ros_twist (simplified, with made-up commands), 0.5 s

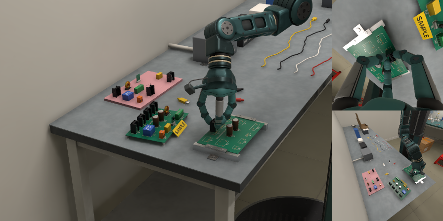R 246 281 57, 3 0 -100, 26 -97 1, 14, tips 0 -11 152, 20 12 153, -9 5 151. Base. Camera -13 1522 763, 27 -84 -47, -96 -29 -4

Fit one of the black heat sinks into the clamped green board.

twist: {linear: {x: 0.001, y: 0.000, z: -0.013}, angular: {x: 0.00, y: 0.00, z: 0.00}}
gripper: {position: 0.000}
thumb: {thumb_x: 0.000, thumb_y: 0.000, thumb_z: 0.000}
index: {index_x: 0.000, index_y: 0.000, index_z: 0.000}
middle: {middle_x: 0.000, middle_y: 0.000, middle_z: 0.000}
cmd_vel: {linear: {x: 0.000, y: 0.000}, angular: {z: 0.000}}
